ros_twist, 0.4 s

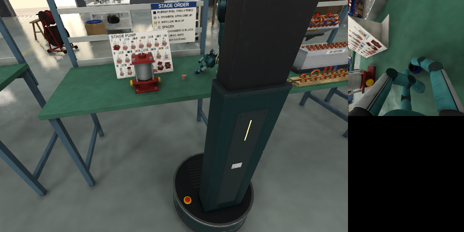R 576 -48 823, 54 60 -59, -40 -44 -81, 33, tips 0 29 106, 20 11 155, -19 11 155. Base. Camera -584 349 1328, 78 -14 -62, -20 -98 -3

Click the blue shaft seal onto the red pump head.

twist: {linear: {x: 0.006, y: 0.005, z: -0.002}, angular: {x: -0.56, y: 0.51, z: 0.00}}
gripper: {position: 0.031}
thumb: {thumb_x: 0.000, thumb_y: 0.000, thumb_z: 0.000}
index: {index_x: 0.000, index_y: 0.000, index_z: 0.000}
middle: {middle_x: 0.000, middle_y: 0.000, middle_z: 0.000}
cmd_vel: {linear: {x: 0.000, y: 0.000}, angular: {z: 0.000}}
